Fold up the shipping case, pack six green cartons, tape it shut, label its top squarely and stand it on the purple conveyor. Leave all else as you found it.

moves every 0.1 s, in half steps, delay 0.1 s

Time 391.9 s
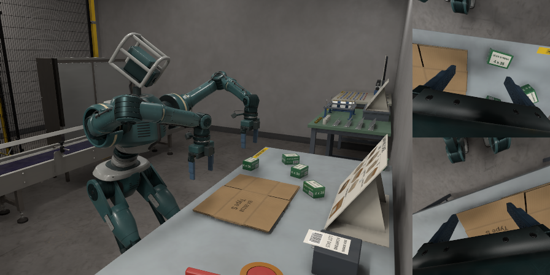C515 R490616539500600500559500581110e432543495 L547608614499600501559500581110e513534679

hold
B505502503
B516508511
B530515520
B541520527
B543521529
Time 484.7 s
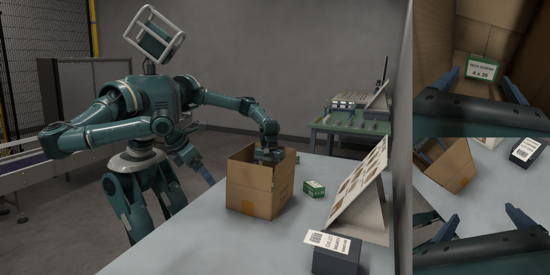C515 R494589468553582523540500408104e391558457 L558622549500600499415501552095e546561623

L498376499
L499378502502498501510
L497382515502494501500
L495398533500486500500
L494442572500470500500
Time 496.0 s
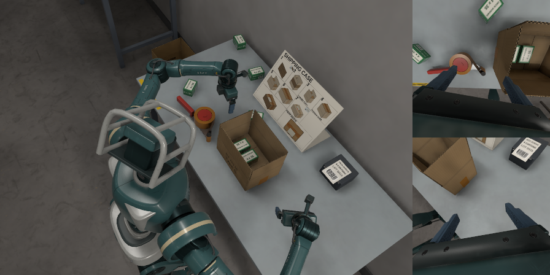C558 R591807363505582557600500491104e552776267 L528803491500600499547500412105e453762496

L451500571500434500500
L451500571500434500500e456496503
L451504569500434500500e458496503
L451512567500434502500e462500503
L453522563500436502500e466504499
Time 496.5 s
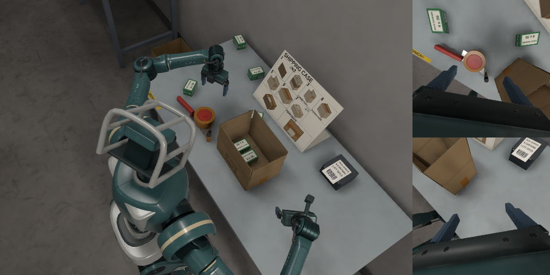C558 R591807363505582557600500491104e552775267 L515803510500600499590499457105e441761497

L457532561502436500500
L460540559502434500500
L460546557500434500500
L460550555500434500500
L460550555500434500500
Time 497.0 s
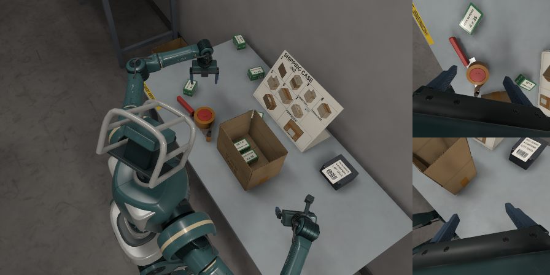C558 R591807363505582557600500491104e552775267 L504812524500600499599500512105e435764497

L460548555500436500500
L460550555502436500500
L460550555502434500500
L460550555500434500500
L462548555500436500500
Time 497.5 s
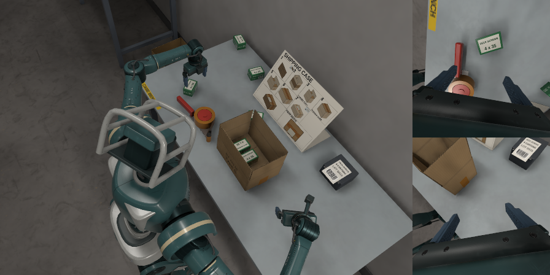C558 R591807363505582557600500491104e552775267 L494826540500600500573500568105e432767497

L462546553502438500500
L469536540502452500500
L487516519500478500500
hold
L500498500
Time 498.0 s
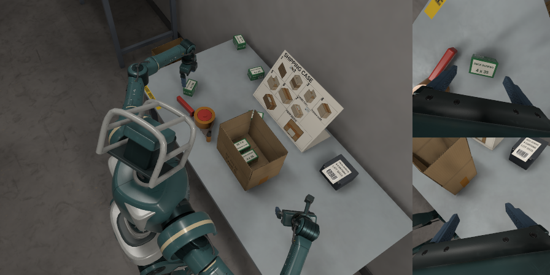C558 R591807363505582557600500491104e552775267 L486836551500600499535501594105e436771497

hold
hold
L506532504502500502500
L509562509
L510572507
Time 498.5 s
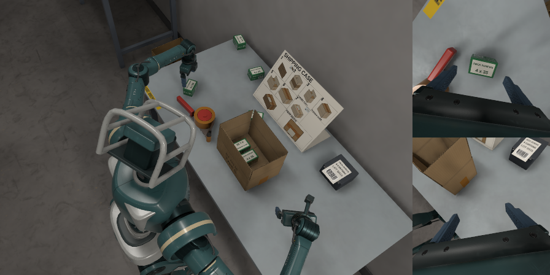C558 R591807363505582557600500491104e552775267 L486840552499600500535500594105e439773496

L506564504
L502554502
L500544500
L500524500
hold
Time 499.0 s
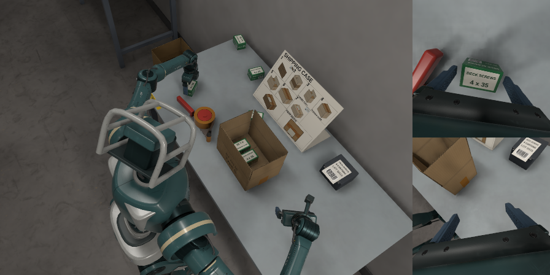C558 R591807363505582557600500491104e552775267 L487855553499600500535500594105e444779495

hold
L500500500500500500466
hold
hold
hold
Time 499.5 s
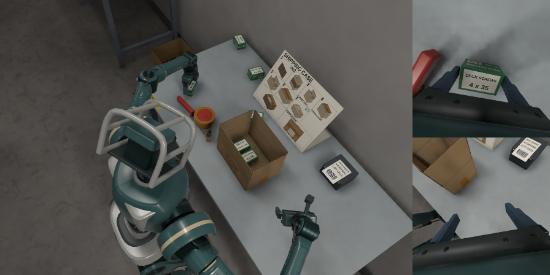C558 R591807363505582557600500491104e552775267 L487856553500600500535500594089e444779495

hold
hold
L500496500
L500474500
L500446500
L500428500
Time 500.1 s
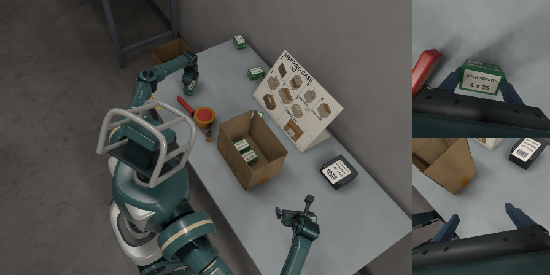C558 R591807363505582557600500491104e552775267 L487854553499600500535500594080e444778495

L500428500
L500454500
L500482500
hold
hold
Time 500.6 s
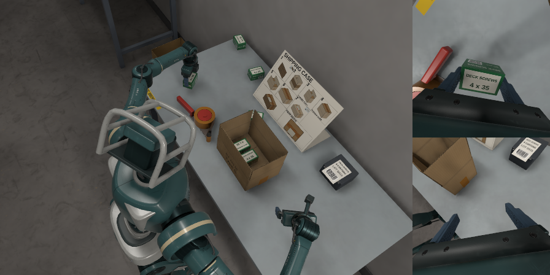C558 R591807363505582557600500491104e552775267 L487840553499600500535500594080e439773497

L525468466500506500500e480480501
L547434431500514500500e468470502
L556418418500516500500e478470502
L556420418498514500500
L556422418498514500500
